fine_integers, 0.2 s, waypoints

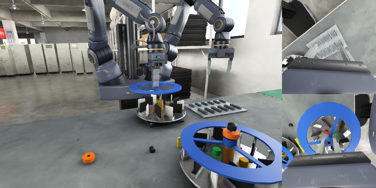R 391 -1 162, 0 -1 -100, -98 18 0, 25. L 332 367 172, 0 0 -100, 62 78 0, 77. Base. Camera 976 -228 296, -92 26 -28, 28 96 -3
39126,-110,16156,20022,-24124,164,2538,33238,36669,17154,-10351,-29652,35,7712,0,0,0

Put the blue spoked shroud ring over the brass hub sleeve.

39040,2469,16190,20762,-23515,43,0,33247,36695,17135,-10351,-29649,36,7712,-3,-2,0
